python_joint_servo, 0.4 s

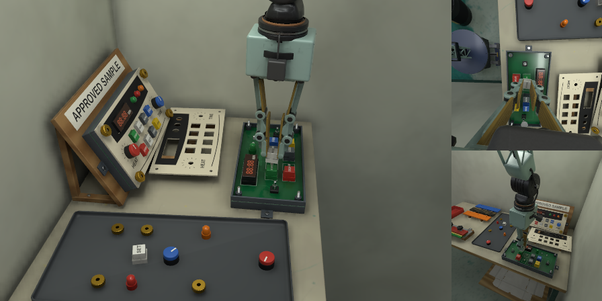R joints 10 35 116 3 30 -96, 697 -115 98, 0 2 -100, 99 -11 0, 21. Torso joints 145. Base. Camera 707 673 604, 10 -83 -56, -99 -12 0
arm.servo_j([0.181, 0.603, 2.021, 0.045, 0.519, -1.678])
arm.gripper.move(0.021)
torso.move(0.145)
base.move(0.000, 0.000, 0.000)

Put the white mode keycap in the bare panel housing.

arm.servo_j([0.217, 0.637, 2.017, 0.010, 0.484, -1.792])
arm.gripper.move(0.011)
